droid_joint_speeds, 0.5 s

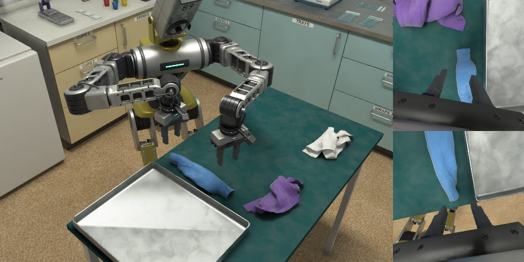R joints 99 35 -85 114 101 -96 51, 370 -98 142, 0 0 -100, 48 -88 0, 49. L joints 97 9 -87 58 94 -97 59, 544 42 142, 0 0 -100, 15 -99 0, 49. Torso joints 362. Base. Camera 1401 -388 1003, -74 28 -62, 34 94 1

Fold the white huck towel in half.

[0.00, -0.01, 0.00, -0.01, 0.00, 0.00, 0.00, 0.55, 0.00, 0.01, 0.00, 0.00, 0.00, 0.00, -0.01, 0.55, 0.000, 0.000, 0.000, 0.278]
